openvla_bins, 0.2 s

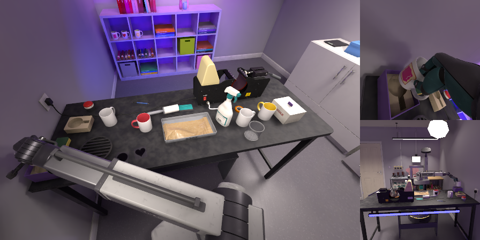R -629 150 651, -27 49 83, -84 -54 5, 1, tips 15 37 122, 23 52 120, 5 52 123, -8 29 64, -17 31 57. Base. Camera 757, 0 -67 -74

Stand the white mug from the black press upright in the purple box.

131 139 132 134 123 130 0 127 128 128 128 128 128 128 128 128 128 128 128 128 128 128 128 128 128
